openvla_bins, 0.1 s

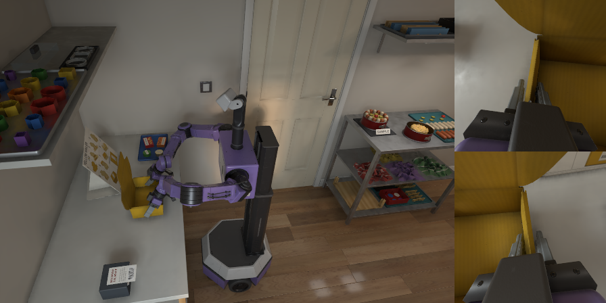R -482 181 1727, -62 59 52, -20 -76 62, 27. L -431 330 1534, -55 80 23, -21 -40 89, 26. Base. Camera 2019, 4 -80 -60

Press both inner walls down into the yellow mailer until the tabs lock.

128 130 128 124 128 128 123 128 129 130 134 128 129 125 128 128 128
